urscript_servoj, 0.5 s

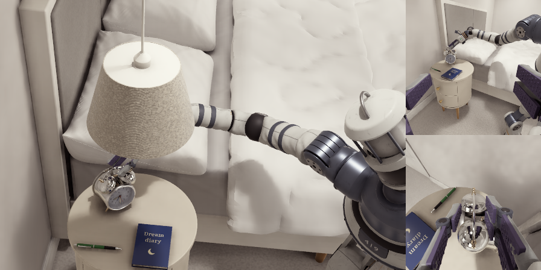R joints 3 60 -129 77 85 59 -29, 398 -679 171, 78 -9 -62, -16 -98 -7, 38. L joints 145 32 37 79 31 -80 66, 444 54 343, -33 -93 -14, -94 33 5, 120. Torso joints 342. Camera 1116 325 1490, -53 -50 -69, -74 67 8
servoj([0.0533, 1.0543, -2.2570, 1.3399, 1.4752, 1.0354, -0.5052]) # right
rq_move(174) # right
servoj([2.5366, 0.5516, 0.6422, 1.3711, 0.5422, -1.3993, 1.1449]) # left
rq_move(0) # left
set_torso([0.342])

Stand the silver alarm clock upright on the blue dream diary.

servoj([0.0501, 1.0534, -2.2545, 1.3474, 1.4660, 1.0312, -0.4897]) # right
rq_move(254) # right
